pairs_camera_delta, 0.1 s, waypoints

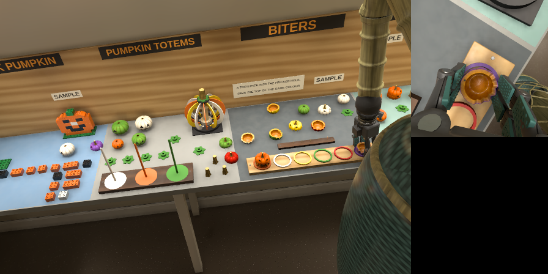R 635 38 1361, 26 69 68, 28 62 -74, 58. Base. Camera 1054, -12 -73 -67

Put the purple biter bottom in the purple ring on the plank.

position x=+0 y=+2 z=+0 rotation rx=+0.4 ry=+0.2 rz=+0.5 grip=+8 | base forward=+0 left=+0 turn_left=-0.1
